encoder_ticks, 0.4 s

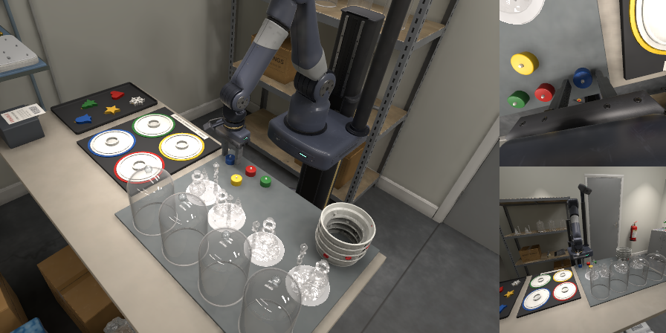R joints 9 32 113 0 35 -9, 392 -53 33, 0 0 -100, 0 -100 0, 50. Torso joints 518. Base. Camera 1031 569 763, -58 -49 -65, -69 72 8
2151,2411,3334,2045,2447,1945,50,518,0,0,2048

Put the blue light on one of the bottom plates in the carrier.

2150,2410,3333,2044,2449,1947,0,518,0,0,2048
